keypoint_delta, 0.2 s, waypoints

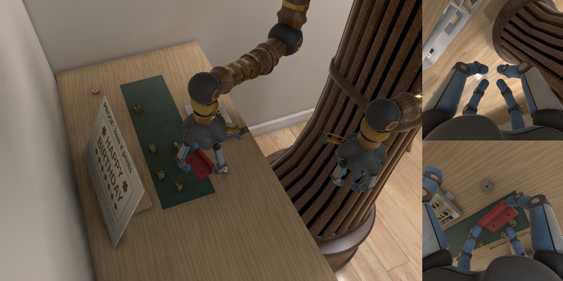R -14 940 691, 0 100 -1, -82 -1 -57, 172, tips 0 -129 166, 54 0 179, 0 63 179, -54 0 179. L 421 970 635, 0 100 0, -42 0 91, 34, tips 0 27 179, 27 0 179, 0 -27 178, -27 0 179. Base. Camera 1844, 0 78 63, 100 0 0

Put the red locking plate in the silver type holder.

R499500555534500436466502572t500499500i484500496m500500500r515500496 L500500500498500504502500496t500500500i500500500m500499500r500500499 B500500500
